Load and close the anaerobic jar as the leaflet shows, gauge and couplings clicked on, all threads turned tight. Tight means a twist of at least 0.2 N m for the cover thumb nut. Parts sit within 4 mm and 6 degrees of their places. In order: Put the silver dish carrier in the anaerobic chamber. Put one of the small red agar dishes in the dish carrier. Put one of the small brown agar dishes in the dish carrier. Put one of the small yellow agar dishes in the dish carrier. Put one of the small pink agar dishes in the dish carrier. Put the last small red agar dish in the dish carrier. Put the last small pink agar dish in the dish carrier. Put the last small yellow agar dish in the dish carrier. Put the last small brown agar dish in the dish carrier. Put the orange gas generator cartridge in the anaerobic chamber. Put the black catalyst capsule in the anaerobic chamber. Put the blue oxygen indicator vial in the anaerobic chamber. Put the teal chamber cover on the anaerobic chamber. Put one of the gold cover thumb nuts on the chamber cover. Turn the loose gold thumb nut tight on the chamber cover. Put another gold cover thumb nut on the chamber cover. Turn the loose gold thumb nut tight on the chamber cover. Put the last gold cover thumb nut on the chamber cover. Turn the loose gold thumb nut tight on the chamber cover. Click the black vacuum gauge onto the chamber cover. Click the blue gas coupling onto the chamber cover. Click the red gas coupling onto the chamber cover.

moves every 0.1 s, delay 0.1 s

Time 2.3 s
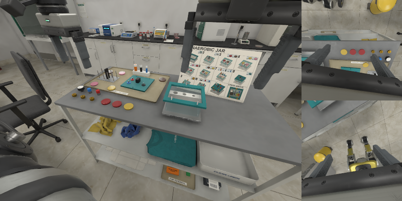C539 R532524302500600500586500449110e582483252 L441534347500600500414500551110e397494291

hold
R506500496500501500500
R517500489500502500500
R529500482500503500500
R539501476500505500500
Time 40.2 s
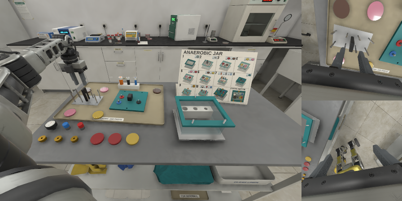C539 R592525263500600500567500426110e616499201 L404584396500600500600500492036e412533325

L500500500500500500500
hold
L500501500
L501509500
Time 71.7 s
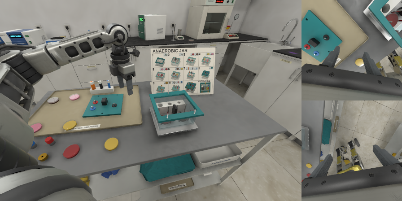C539 R591526264500600500567500426110e616499201 L475571362500600500564500423063e415531327

L502500500
hold
hold
hold
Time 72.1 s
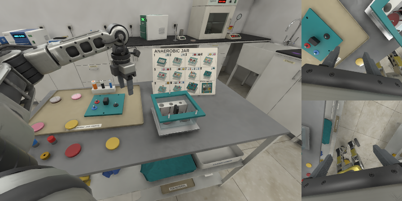C539 R591526263500600500567500426110e616499202 L475571362500600500564500423063e414531326

L496507489500502500509
L492516477500505500500
L488526466500510500500
L485534458500514500500
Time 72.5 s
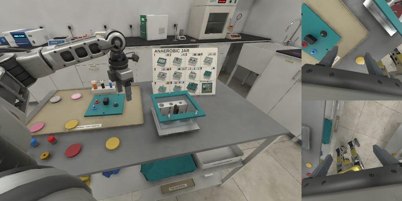C539 R591526263500600500567500426110e616499202 L473575355500600500559500420072e410532324

L483538454500516500500
L483539454499516500500
L484538454499516500500
L486535455500514500500
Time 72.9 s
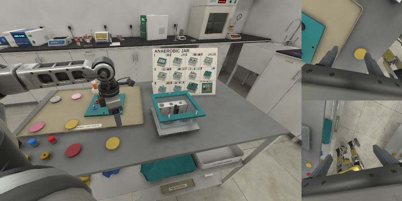C539 R592526263500600500567500426110e616499202 L465592336500600500539500408072e399534313

L490529464500510500500
L493522476499507500500
L497512489
L499503497
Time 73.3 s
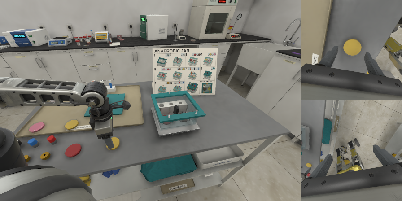C539 R591526263500600500567500426110e616499202 L461603323500600500526500403072e393534306

hold
L500500500
L500502500
L500510501
L500518501500500499500
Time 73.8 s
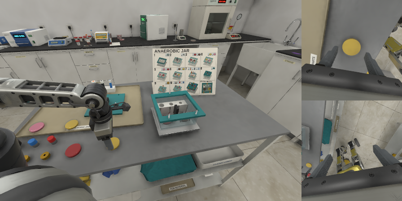C539 R591526263500600500567500426110e616499202 L461604322500600500525500403072e392534305

L500519500
L500514500
L500508500
hold
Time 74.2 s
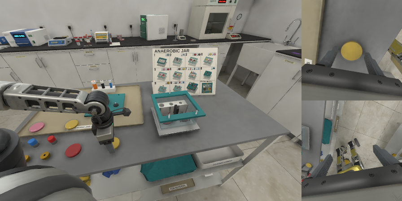C539 R591526263500600500567500426110e616499202 L461611322501600500525500403072e393535306

hold
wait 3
L501499500
hold
hold
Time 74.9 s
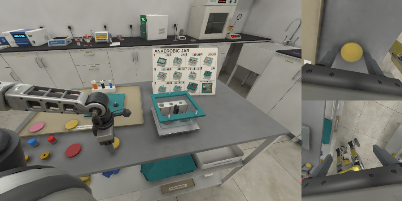C539 R591526263500600500567500426110e616499202 L461612322501600500525500403072e394535307

hold
L500500500500500500484
hold
hold
hold
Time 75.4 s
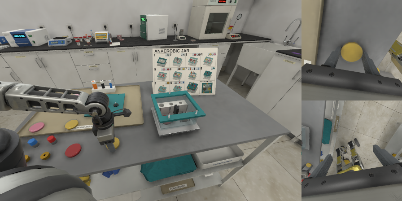C539 R591526263500600500567500426110e616499202 L461612322501600500525500403057e394535307

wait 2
L503490503500500500497
L508479507
L519471514500501500500
L530468521
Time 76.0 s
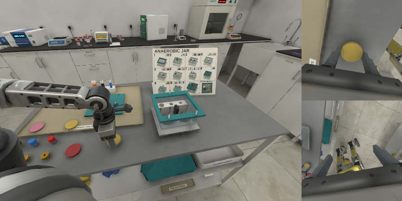C539 R591526263500600500567500426110e616499202 L463607323501600500525500403057e394535307

L538467523500502501500e532502536
L542468522e537496537
L544469521500502500500e541495534
L545470520
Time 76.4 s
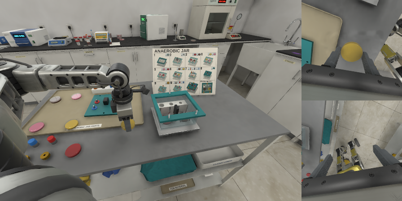C539 R591526263500600500567500426110e616499202 L478593332500600500523500403057e407536321

L547472520501501500500
L548474520501502500500
L549479521
L549486522500502500500
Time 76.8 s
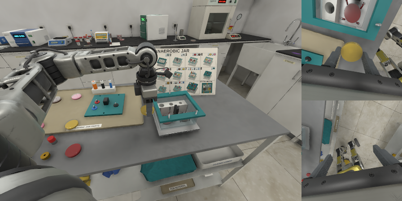C539 R591526263500600500567500426110e616499202 L501579342500600500520500402057e427533333

L544498520
L537509518
L523518512
L510521506501501499500
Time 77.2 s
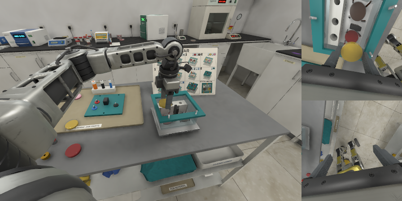C539 R591526263500600500567500426110e616499202 L518579349499600499519500402057e447533338

L503515503
hold
hold
hold
L499509499
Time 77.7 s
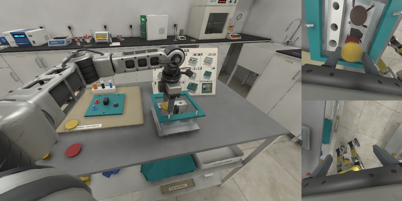C539 R591526263500600500567500426110e616499202 L521585351500600500518500402057e450535338

L500519499
L500526499499499500500
L500528500
L500528500500500500500e499509499
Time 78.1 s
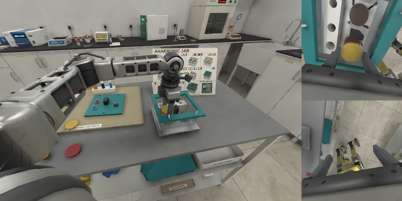C539 R591526263500600500567500426110e616499202 L521591351500600500518500402057e450538338

L500525500e499508499
L500518500e500507499
L500511500e502503500
Le500501500
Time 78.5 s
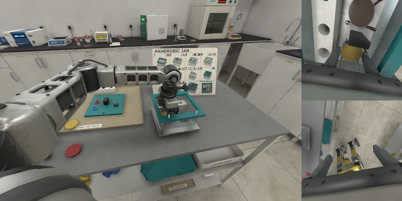C539 R591526263500600500567500426110e616499201 L521601351500600500518500402057e450542337

L500501500
hold
hold
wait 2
L500501500500500500506
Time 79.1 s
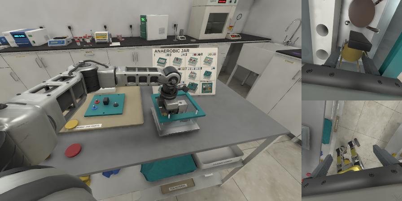C539 R591526263500600500567500426110e616499202 L521603351500600500518500402057e450542337

hold
hold
hold
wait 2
L500488500
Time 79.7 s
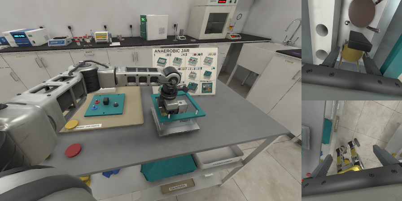C539 R591526263500600500567500426110e616499202 L521603351500600500518500402063e450542337

L500475500
L500464500
L500459500
L499460500
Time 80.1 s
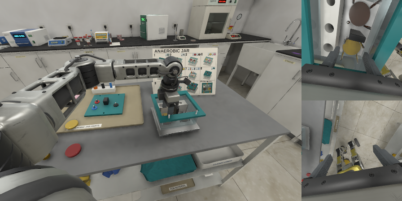C539 R591526263500600500567500426110e616499202 L521591351501600500518500402063e450538338

L496466501500498500500
L483478507501495501500
L468490513502491501500
L454497518503486500500
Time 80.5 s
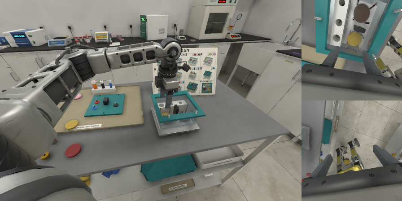C539 R591526263500600500567500426110e616499202 L516579353500600501523501403063e447532338

L445501522504482500500
L442504524505479500500
L442506524505477500500
L442507523506476499500
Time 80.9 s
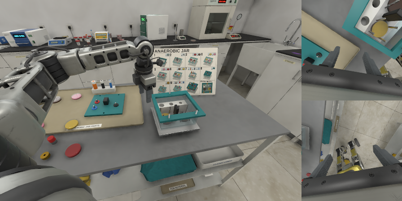C539 R592526263500600500567500426110e616499202 L492580362499600508550507414063e428533333

L441507523506476499500
L441508523506475498500
L442508523507474498500
L442509523507475497500
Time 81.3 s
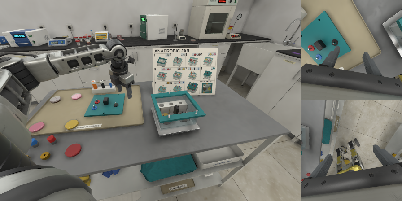C539 R592526263500600500567500426110e616499202 L470582372498599515575511435063e411534324

L442509523507475496500
L441509522507475496500
L442509522507476496500
L442510522507477495500
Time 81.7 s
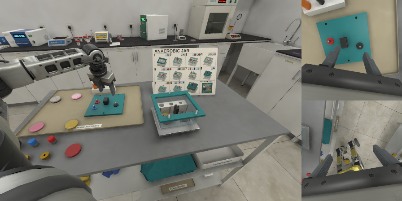C539 R592526263500600500567500426110e616499202 L441587383496597525596511474063e400534314

L442511522507478495500
L442511522506480495500
L443512522506482495500
L443512522505486497500
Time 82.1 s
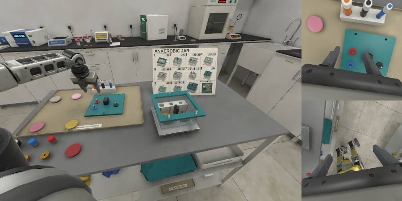C539 R591526263500600500567500426110e616499202 L416592393494595532600504506063e395534308

L443513521503491498500
L446514520502496499500
L449515519501499500500e515506520
L460514516e519505522
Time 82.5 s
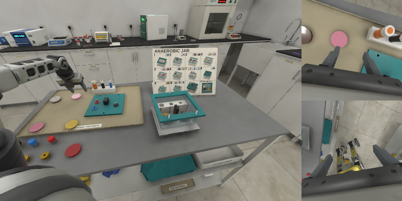C539 R591526263500600500567500426110e616499202 L391598402493593535598500519063e396535310

L473512512e520507521
L487507507
hold
hold
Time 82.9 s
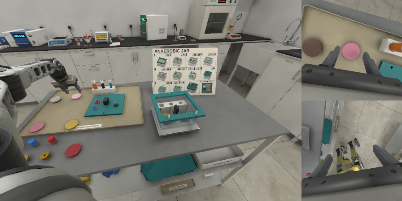C539 R591526263500600500567500426110e616499201 L381602406493593535598500518063e404538318

hold
L501511501500500500509
L501520501
L501520501
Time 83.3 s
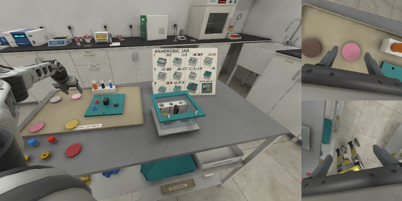C539 R591526263500600500567500426110e616499202 L381605407493593535598500518072e405539319

L500514500
L500508500
L500503500
hold
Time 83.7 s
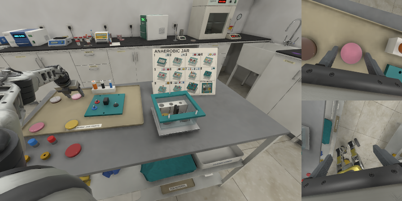C539 R592526263500600500567500426110e616499202 L381610407493593535598500518072e407542321

hold
L500500500500500500484
hold
hold
hold
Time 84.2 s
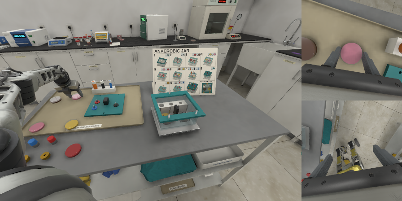C539 R591526263500600500567500426110e616499202 L381610407493593535598500518057e407542321

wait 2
L506490499500501500497
L513480496500503500500
L526477492500507500500
L539479488500509499500
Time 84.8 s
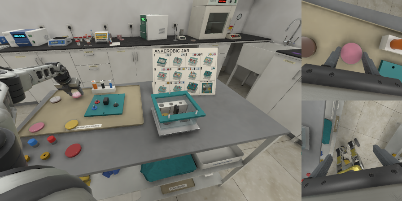C539 R591526263500600500567500426110e616499202 L385605405494593536599500515056e403539318

L549480486500511499500
L556481484499514500500
L560483483499516500500
L561485483500516500500
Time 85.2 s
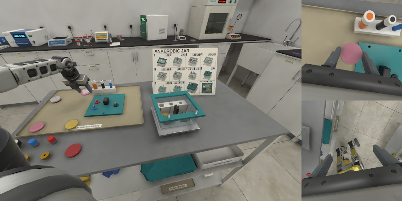C539 R591526263500600500567500426110e616499202 L407596399501593536600501497056e396535309

L561486483500517499500
L562487482499518499500
L562488482499518499500
L562489482500519500500
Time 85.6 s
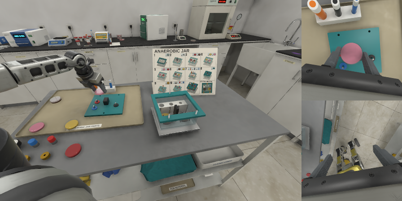C539 R591526263500600500567500426110e616499202 L434590391510593534596500471056e394534308

L561490482500519500500
L561490482499519500500
L561490482499519500500e516500519
L562491482500519499500e519499521
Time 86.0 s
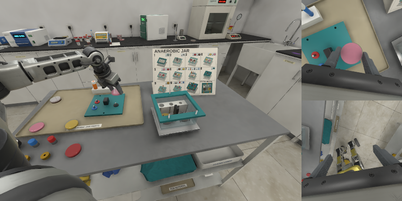C539 R591526263500600500567500426110e616499202 L457586384518594531586501449056e399535313

L561492482500519499500e523499522
L561492481500519500500e526500523
L561493481500519500500e530501523
L560494481499518500500e533500523
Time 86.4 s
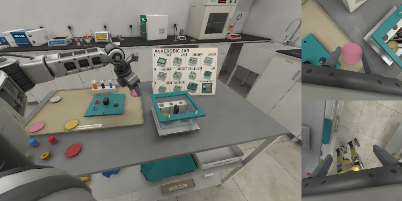C539 R592526263500600500567500426110e616499202 L487582374527593524565501424056e409534323

L560494481499517499500e537499522
L561495480500517499500e539499520
L561496480500516500500
L560498481500515500500
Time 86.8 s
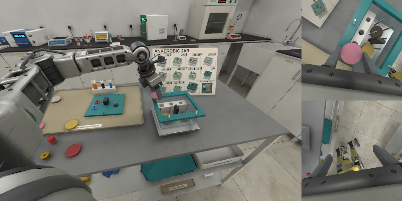C539 R591526263500600500567500426110e616499202 L513580365532593515543500410056e425534332

L559500481500514499500
L558504481500513499500
L547508485500511500500
L531513490500507500500
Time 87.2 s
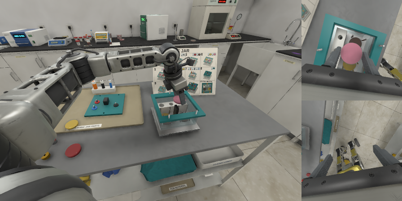C539 R591526263500600500567500426110e616499202 L539581357535594508523499403056e447535338

L515510495500504499500
L505505499
hold
hold
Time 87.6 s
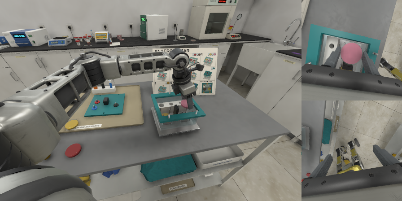C539 R591526263500600500567500426110e616499202 L545584355535593506518499402056e455537338

L498508500501499500500
L498518500
L498526500
L499529501
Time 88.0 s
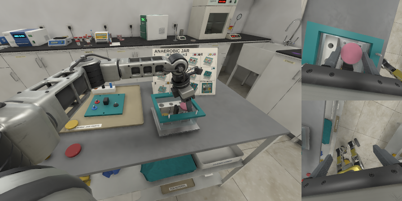C539 R591526263500600500567500426110e616499202 L544589355535593507519500402056e454538338

L499528500
L500524500
L500518500
L500511500
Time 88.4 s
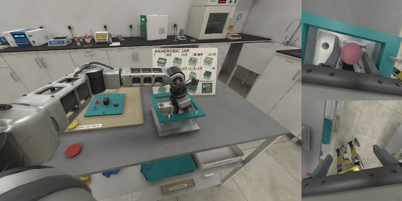C539 R591526263500600500567500426110e616499202 L544601355535593507519500402056e454544337

L500505500
hold
L500500500
hold
L500500500500500500506
hold
